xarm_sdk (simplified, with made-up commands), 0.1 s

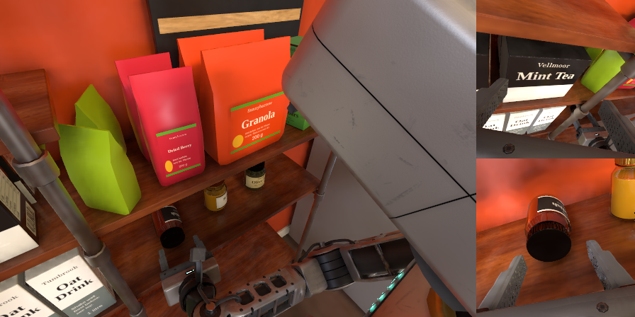R 442 137 42, 94 -12 -31, -13 -99 0, 73. L 358 428 378, 79 -43 -44, -40 -90 17, 110. Camera 122 203 566, 63 -46 -63, -57 -82 2
right.set_servo_cartesian([441.7, 137.4, 42.2, -179.4, -71.9, -8.0])
right.set_gripper_position(567)
left.set_servo_cartesian([358.3, 427.5, 377.5, 159.4, -62.0, -5.7])
left.set_gripper_position(850)

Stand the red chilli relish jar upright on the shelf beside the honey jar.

right.set_servo_cartesian([442.8, 137.4, 41.7, -179.4, -71.9, -7.7])
left.set_servo_cartesian([358.5, 427.3, 377.5, 159.4, -62.0, -5.7])
